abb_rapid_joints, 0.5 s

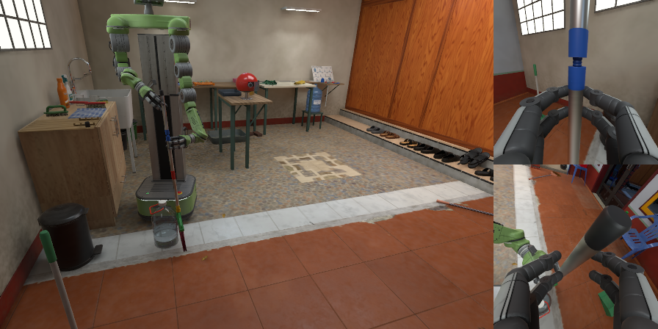R joints -24 -31 92 38 60 -75 33, 503 144 1020, 27 74 -62, 94 -6 34, 42, tips 18 -29 147, 18 29 147, -18 29 147, -18 -29 147. L joints 31 12 -4 36 129 -97 -18, 495 164 785, 70 -71 0, -71 -70 0, 13, tips 18 15 146, 18 -15 146, -18 -15 145, -18 14 145. Torso joints 772. Base. Camera 2139 560 1347, -92 5 -39, 4 100 2
T_ROB_R: MoveAbsJ [-23.9,-30.9,92.0,37.9,60.1,-74.9,33.0], vmax, fine, tool0;
T_ROB_R: g_MoveTo 41.8;
T_ROB_R: Set_thumb [18.3,-28.9,146.6];
T_ROB_R: Set_index [18.4,28.9,146.5];
T_ROB_R: Set_middle [-18.4,29.0,147.0];
T_ROB_R: Set_ring [-18.4,-29.2,146.8];
T_ROB_L: MoveAbsJ [31.4,12.0,-4.3,35.9,129.3,-96.9,-18.0], vmax, fine, tool0;
T_ROB_L: g_MoveTo 13.3;
T_ROB_L: Set_thumb [18.1,14.7,145.5];
T_ROB_L: Set_index [18.4,-14.5,146.3];
T_ROB_L: Set_middle [-18.4,-14.9,145.4];
T_ROB_L: Set_ring [-18.4,14.1,145.5];
Set_torso [772.1];
Set_base [0.0,0.0,0.0];

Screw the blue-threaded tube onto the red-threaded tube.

T_ROB_R: MoveAbsJ [-29.5,-1.2,83.2,30.1,58.6,-115.0,46.7], vmax, fine, tool0;
T_ROB_R: g_MoveTo 41.9;
T_ROB_R: Set_index [18.4,29.0,146.5];
T_ROB_R: Set_middle [-18.4,29.3,147.0];
T_ROB_R: Set_ring [-18.4,-28.6,147.0];
T_ROB_L: MoveAbsJ [31.4,12.2,-4.1,34.9,129.7,-97.3,-18.4], vmax, fine, tool0;
T_ROB_L: g_MoveTo 0.6;
T_ROB_L: Set_thumb [17.9,-10.6,132.3];
T_ROB_L: Set_index [19.4,24.2,121.4];
T_ROB_L: Set_middle [-17.4,20.2,124.5];
T_ROB_L: Set_ring [-17.4,-16.8,130.3];
Set_torso [773.1];
Set_base [0.0,-0.2,0.0];
